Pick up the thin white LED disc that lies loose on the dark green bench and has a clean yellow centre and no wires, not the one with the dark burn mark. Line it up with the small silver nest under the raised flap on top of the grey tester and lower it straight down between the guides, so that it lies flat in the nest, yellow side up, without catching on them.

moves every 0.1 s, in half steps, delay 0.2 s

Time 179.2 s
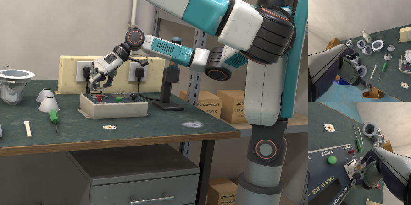C515 R462611673472594519437497423015t517523605i517572605m507533578r492530570l483531563e568576675 L453520616500600500595500470093t515510622i521397619m504395623r487394619l472398598e483502531

hold
hold
hold
hold
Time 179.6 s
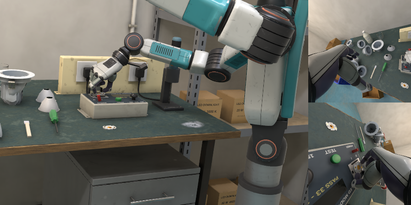C515 R462615673473595518436496423015t517523605i517572605m507533578r492530570l483531563e567577674 L453520616500600500595500470093t515510622i521397619m504395623r487394619l472398598e483502531

hold
R500500500
R500502500
R500504500
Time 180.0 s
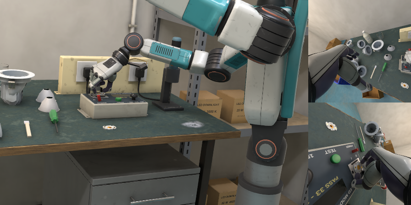C515 R462615673473595518436496423015t517523605i517572605m507533578r492530570l483531563e567577674 L453520616500600500595500470093t515510622i521397619m504395623r487394619l472398598e483502531

R502504500 L500498500
R502504500
R502502498 L502498500
R502502498
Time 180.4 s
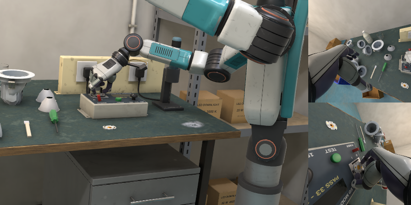C515 R462616673473595518436496423015t517523605i517572605m507533578r492530570l483531563e567578674 L453520616500600500595500470093t515510622i521397619m504395623r487394619l472398598e483502531

L504500497
L504498499
hold
R500502502
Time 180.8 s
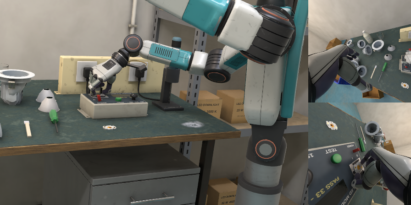C515 R462616672473595518437496423015t517523605i517572605m507533578r492530570l483531563e567578674 L453520616500600500595500470093t515510622i521397619m504395623r487394619l472398598e483502531

hold
L502500502
Rt500501500i500499500
R498502500502498500500t500499500i500499500r500500501l499500500
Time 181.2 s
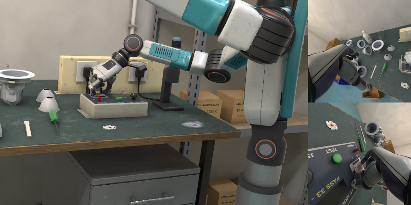C515 R462616673473595518436496423015t517523605i517572605m507533578r492530570l483531563e568578674 L453520616500600500595500469093t515510622i521397619m504395623r487394619l472398598e483502531

Ri500500499r500500501l499500500
R500500500t500498500i500501500r500500499l501500500 L500498498
R502500500500500500500t500498501r500500499l501500500
Rt500498501i500502500
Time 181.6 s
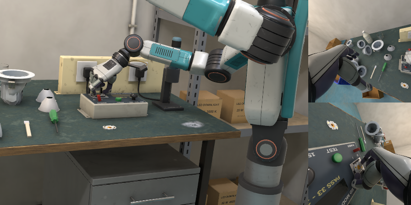C515 R462616673473594518437497423015t517523605i517573605m507533578r492530571l482531563e567578674 L453520616500600500595500470093t515510622i521397619m504395623r487394619l472398598e483503531

Rt499497501i499504500
R500500500
hold
R500500500i500500501
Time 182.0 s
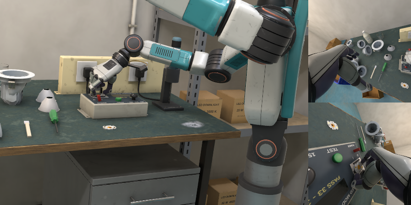C515 R462616673473594518437496423017t517521605i517574605m507533578r492530570l483530562e568578674 L453520616500600500595500470093t515510622i521397619m504395623r487394619l472398598e483503531

R500496500t500499501i500499500
R500490500
R500478500m500501502r500500501l500500502
R500464498t501500500m500502505r499501503l500501505
R502446498m500502507r499500504l500501506
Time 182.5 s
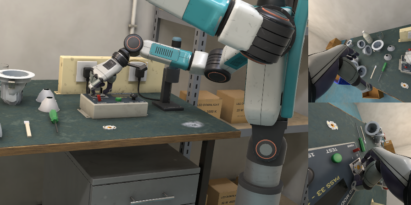C515 R462615673473594518437497423020t516519606i516576605m507533578r492530570l483530562e567578674 L453520616500600500595500470093t515510622i521397619m504395623r487394619l472398598e483503531

R502428498m500502506r499501503l500501505 L500500498
R506418489t500501499m500501504r500501503
R512416476r500501503l500501502
R517430467m500501502l500501502
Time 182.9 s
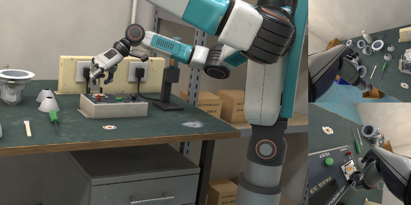C515 R462604673473594518437497423022t517519606i516576605m507535584r491530575l482531567e567574676 L453520616500600500595500470093t515510622i521397619m504395623r487394619l472398598e483503531

R521448462l500501502 L502498500
R521468462
R516480471
R509490482
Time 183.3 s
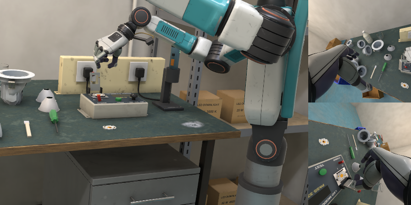C515 R466589666472594519437497423021t516520605i516576605m507536587r491531578l482532569e568570679 L453520616500600500595500470093t515510622i521397619m504395623r487394619l472398598e483503531

R505496491
hold
hold
hold
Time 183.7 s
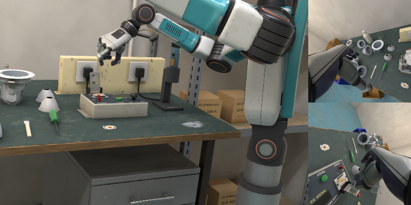C515 R468586661473594518437497423021t516520605i516576605m507536587r491531578l482532570e569570679 L453520616500600500595500470093t515510622i521397619m504395623r487394619l472398598e483503531

hold
hold
hold
R500498500
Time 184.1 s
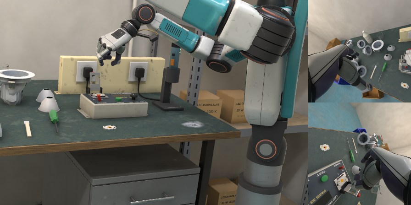C515 R468586661473594518437497423021t516520605i516576605m507536587r491531578l482532570e569570679 L453520616500600500595500470093t515510622i521397619m504395623r487394619l472398598e483503531

hold
hold
hold
hold
hold
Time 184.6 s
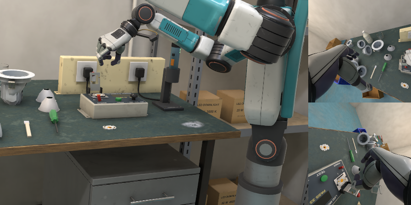C515 R468586662473594518437497423021t516520605i516576605m507536587r491531578l482532570e569570679 L453520616500600500595500470093t515510622i521397619m504395623r487394619l472398598e483503531

hold
hold
hold
hold
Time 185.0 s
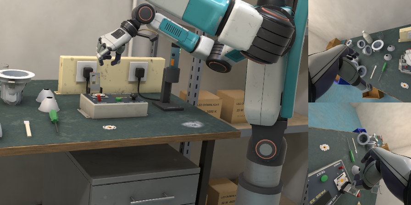C515 R468586662473594518437497423021t516520605i516576605m507536587r491531578l482532570e569570679 L453520616500600500595500470093t515510622i521397619m504395623r487394619l472398598e483503531

done
